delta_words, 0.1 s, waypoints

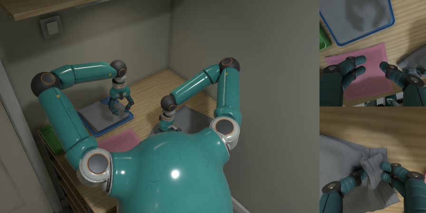R 73 1002 864, 1 100 0, -68 0 -73, 23, tips 0 -17 143, 12 23 146, -12 24 146. L -144 861 908, 0 100 0, 96 0 27, 26, tips 0 22 145, 12 -21 146, -12 -21 146. Base. Camera 1820, 3 67 74, 100 -4 0

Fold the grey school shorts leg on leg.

R right 1 down 2 away 1 cw 1 open 3t500497501i500499500m500499500 L right 1 tipaway 0 open 1t500501500i500500500m500500500 B500501500
